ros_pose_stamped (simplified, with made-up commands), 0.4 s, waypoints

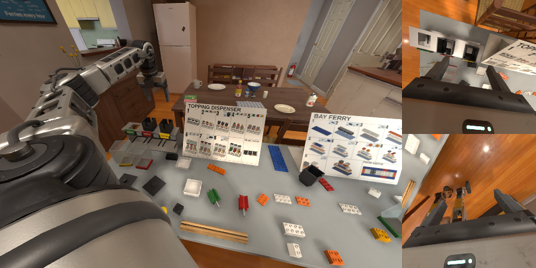R 270 -260 260, 0 0 -100, 0 -100 0, 110. L 393 647 314, 15 10 -98, 59 -81 1, 86. Base. Head 45 38. Camera 101 61 580, 56 56 -61, 71 -71 0
right_pose: {position: {x: 0.2703, y: -0.2598, z: 0.2601}, orientation: {x: -1.000, y: 0.000, z: 0.000, w: 0.000}}
right_gripper: {position: 0.1100}
left_pose: {position: {x: 0.3925, y: 0.6473, z: 0.3145}, orientation: {x: -0.947, y: -0.310, z: -0.085, w: 0.024}}
left_gripper: {position: 0.0864}
base: {forward: 0.0000, left: 0.0000, turn_left: 0.000}
head: {pan: 0.786, tilt: 0.662}

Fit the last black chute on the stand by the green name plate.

right_pose: {position: {x: 0.2710, y: -0.2592, z: 0.2600}, orientation: {x: -1.000, y: 0.000, z: 0.000, w: 0.000}}
left_pose: {position: {x: 0.3933, y: 0.6479, z: 0.3143}, orientation: {x: -0.947, y: -0.309, z: -0.085, w: 0.024}}
base: {forward: 0.0000, left: 0.0000, turn_left: -0.039}
